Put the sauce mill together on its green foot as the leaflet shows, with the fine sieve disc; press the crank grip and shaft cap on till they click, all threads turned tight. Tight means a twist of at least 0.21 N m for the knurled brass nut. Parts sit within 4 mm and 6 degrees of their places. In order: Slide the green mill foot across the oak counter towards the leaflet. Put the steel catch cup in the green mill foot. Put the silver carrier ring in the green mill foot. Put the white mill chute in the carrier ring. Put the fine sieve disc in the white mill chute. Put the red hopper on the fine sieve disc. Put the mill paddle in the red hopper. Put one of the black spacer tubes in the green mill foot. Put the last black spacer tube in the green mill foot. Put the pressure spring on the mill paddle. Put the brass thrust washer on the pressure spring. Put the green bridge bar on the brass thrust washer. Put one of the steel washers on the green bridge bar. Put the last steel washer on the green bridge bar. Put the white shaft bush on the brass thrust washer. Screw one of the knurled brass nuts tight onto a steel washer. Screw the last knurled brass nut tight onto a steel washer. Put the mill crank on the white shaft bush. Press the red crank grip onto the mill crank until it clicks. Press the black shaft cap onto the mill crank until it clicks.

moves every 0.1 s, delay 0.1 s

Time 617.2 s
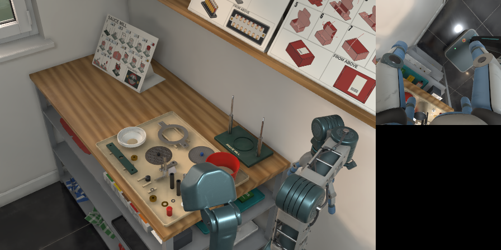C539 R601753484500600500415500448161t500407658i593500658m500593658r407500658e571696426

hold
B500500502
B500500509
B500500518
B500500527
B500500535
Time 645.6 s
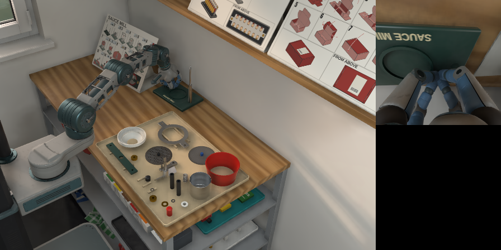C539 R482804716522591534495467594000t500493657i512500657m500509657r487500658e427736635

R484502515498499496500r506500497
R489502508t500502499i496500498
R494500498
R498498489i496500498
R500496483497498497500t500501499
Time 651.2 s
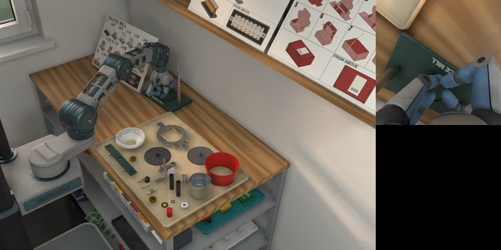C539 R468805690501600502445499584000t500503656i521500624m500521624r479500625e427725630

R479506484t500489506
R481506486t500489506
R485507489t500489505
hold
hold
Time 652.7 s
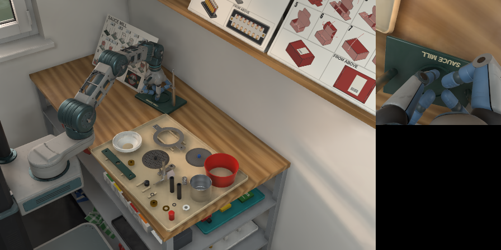C539 R461804690500600500467500594011t500490662i521500624m500521624r479500625e424722631

R495505512500516500500t500501500
R496505510500514500500t500502499
R495505509501511500500t500503499
R495505507501507500500t500505498
R494505507t500506497
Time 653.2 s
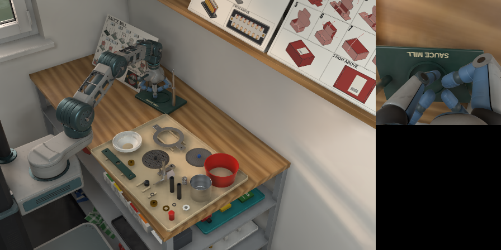C539 R459804695500600500492500600009t500493661i521500624m500521624r479500625e422726634

R494505507t500507497
R494504508t500506497
R495503507
R496502505
hold
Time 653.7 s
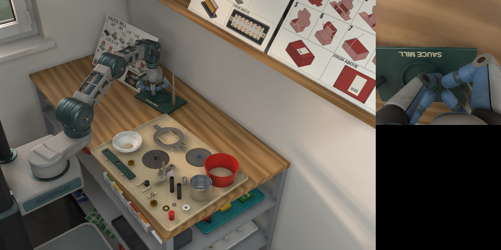C539 R457805697500600500494500600002t500499658i521500624m500521624r479500625e421728636

hold
R495503506t500504498
R493502509
R491503510t500505497
R490503510
R490504509t500509495
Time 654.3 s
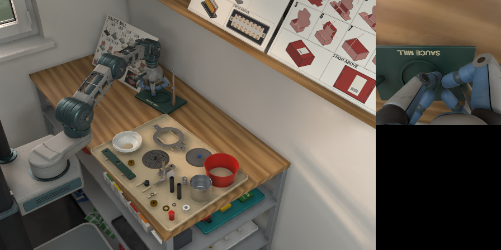C539 R457805698500600500495500600006t500496660i521500624m500521624r479500625e421730637

R490504508
R490504508t500511494
Rt500512494
Rt500513493
R490504507
R495503503501496501500t500515492
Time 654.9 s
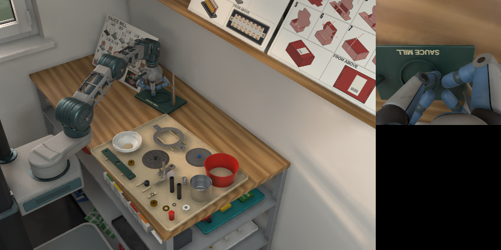C539 R457804699501600500495500600007t500495660i521500624m500521624r479500625e420731638

R501502498500494501500t500515491
R506501495500494501500t500515491
R511500492501494501500t500512493
R513498491501492500500t500509495
R514498490501490500500t500498502
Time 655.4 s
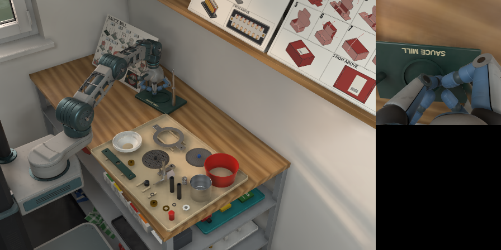C539 R459805697500600499486500599000t500509652i521500624m500521624r479500625e422729636

R511499492500486500500t500491506
R509500494500483500500t500490506
R507500497500481500500t500493504
R507500498500481500500
R506501498500481500500
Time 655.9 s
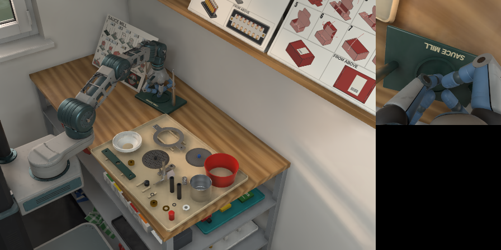C539 R465804693500600500460500592000t500502657i521500624m500521624r479500625e426729633

R505501498500481500500t500499500
R504500498500482500500
R505500498500483500500
R503500500500487500500
R500500501500491500500
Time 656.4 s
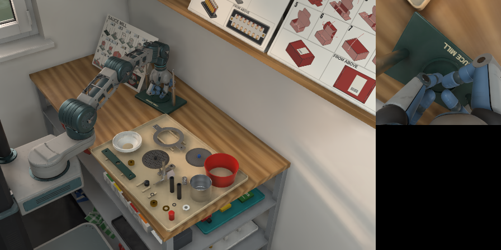C539 R468805692500600500432500573002t500500657i521500624m500521624r479500625e428731632

R497500504
R495500506
R494500507
R494500507501500499500
R494500508
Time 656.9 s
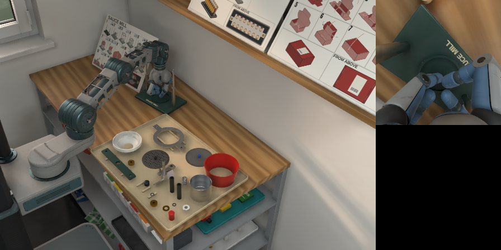C539 R467805693500600500426500568001t500500657i521500624m500520624r479500625e428733633

R493500509m500502501
R492500509
hold
R495499503
R500497502500498498500m500505502
